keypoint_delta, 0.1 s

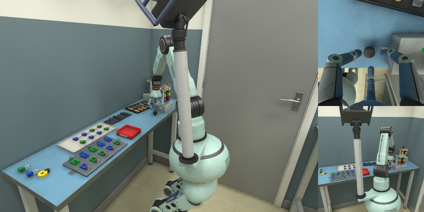R -13 533 1345, 0 100 1, 84 -1 54, 51, tips 0 -34 147, 29 17 146, -29 17 147. Base. Camera 597, 1 36 93, 100 -3 0

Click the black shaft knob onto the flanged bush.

R500502500503500503496500498t500500500i500500500m500500500 B500500500
